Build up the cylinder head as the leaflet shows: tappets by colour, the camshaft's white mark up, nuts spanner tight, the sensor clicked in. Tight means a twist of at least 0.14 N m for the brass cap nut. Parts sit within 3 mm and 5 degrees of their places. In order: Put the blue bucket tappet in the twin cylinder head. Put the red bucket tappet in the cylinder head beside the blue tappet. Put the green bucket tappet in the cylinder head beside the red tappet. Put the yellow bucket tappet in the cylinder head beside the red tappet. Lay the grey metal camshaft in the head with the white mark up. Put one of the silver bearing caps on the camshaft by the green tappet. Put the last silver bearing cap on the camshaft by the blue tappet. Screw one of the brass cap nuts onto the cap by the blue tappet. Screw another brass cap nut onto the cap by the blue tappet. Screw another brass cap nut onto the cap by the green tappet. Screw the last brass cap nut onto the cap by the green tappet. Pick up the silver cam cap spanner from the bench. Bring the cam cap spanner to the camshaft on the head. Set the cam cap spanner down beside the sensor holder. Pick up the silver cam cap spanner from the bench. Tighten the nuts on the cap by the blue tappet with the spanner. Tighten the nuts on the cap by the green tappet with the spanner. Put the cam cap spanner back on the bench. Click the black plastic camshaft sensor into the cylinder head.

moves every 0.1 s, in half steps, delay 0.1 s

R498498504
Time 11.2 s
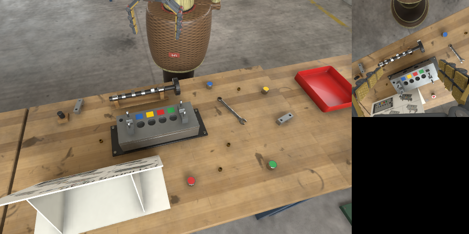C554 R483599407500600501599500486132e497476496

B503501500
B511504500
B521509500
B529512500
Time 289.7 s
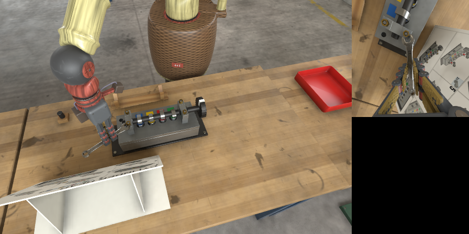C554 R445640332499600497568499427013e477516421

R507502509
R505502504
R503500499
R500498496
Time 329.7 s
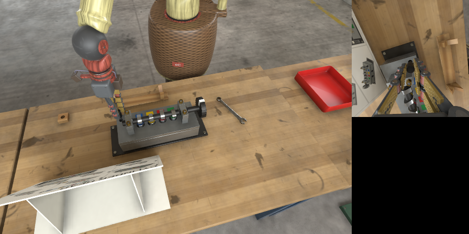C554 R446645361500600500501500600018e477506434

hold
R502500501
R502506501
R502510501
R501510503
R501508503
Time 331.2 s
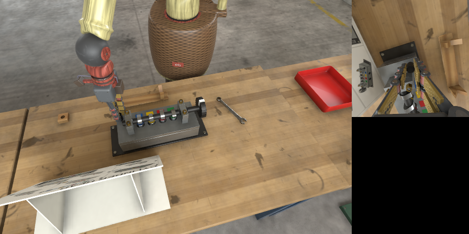C554 R446650361500600500501500600018e477509432

R501516503
R501518503
R501524503
R501530503
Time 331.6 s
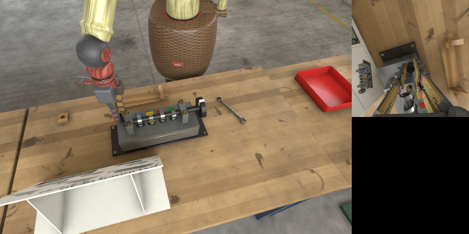C554 R446651360500600500501500600018e476510431

hold
R501530503
hold
hold
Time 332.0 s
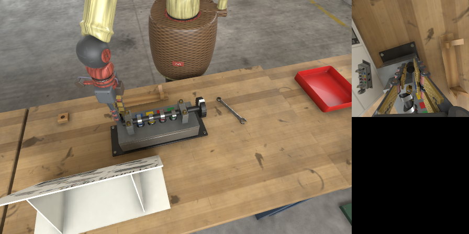C554 R446651361500600500501500600018e476511430

R501518503
R501510503
R501502503
R501496503
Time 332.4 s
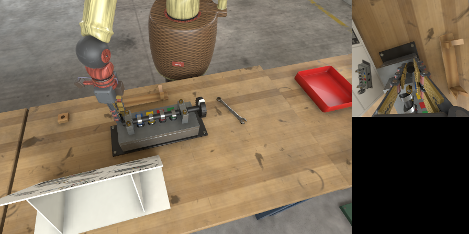C554 R446651360500600500501500600018e476511430

R501494503
hold
hold
hold
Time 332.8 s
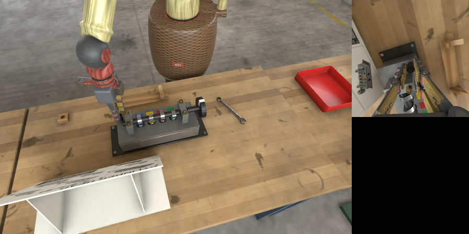C554 R446651361500600500501500600018e476510431

R502498501498500499511
hold
hold
hold
hold
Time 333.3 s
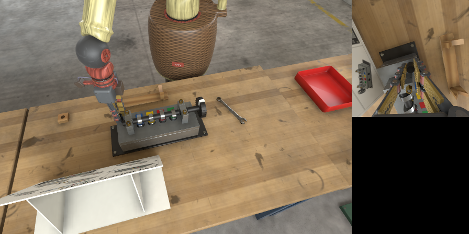C554 R446651361500600500501500600019e476510431

hold
hold
hold
hold
hold
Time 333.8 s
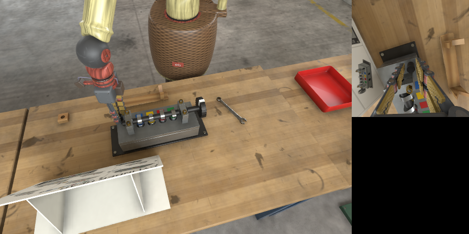C554 R446651360500600500501500600029e476510431

R499498502
hold
hold
R501496503
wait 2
R501482503
R501462503500500500531
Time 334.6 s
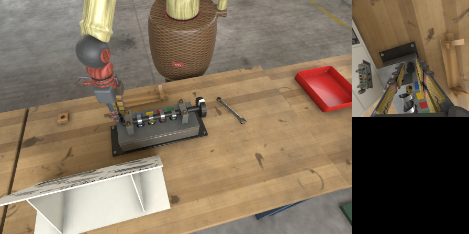C554 R446651360500600500501500600029e476510431

R501436503
R501420503
R501406503
R501400503
